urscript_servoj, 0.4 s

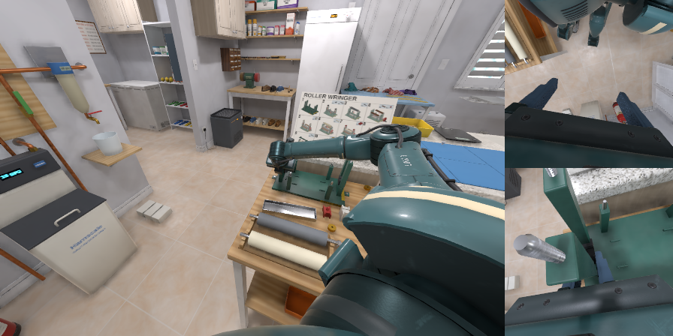R joints 90 72 -110 92 -134 69 96, 504 -555 71, 32 -56 -76, -87 -50 0, 24. L joints 153 38 -101 113 -34 98 -106, 260 124 418, 0 0 -100, 0 100 0, 110. Torso joints 383. Base. Head -39 34. Camera 98 -55 509, 64 -51 -57, -62 -78 0
servoj([1.5765, 1.2517, -1.9233, 1.6005, -2.3300, 1.1962, 1.6721]) # right
rq_move(198) # right
servoj([2.6755, 0.6628, -1.7635, 1.9657, -0.5852, 1.7178, -1.8493]) # left
rq_move(0) # left
set_torso([0.383])
set_base([0.000, 0.000, 0.0000])
set_head([-0.6741, 0.6015])

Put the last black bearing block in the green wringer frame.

rq_move(164) # right
set_base([0.000, 0.000, 0.0001])
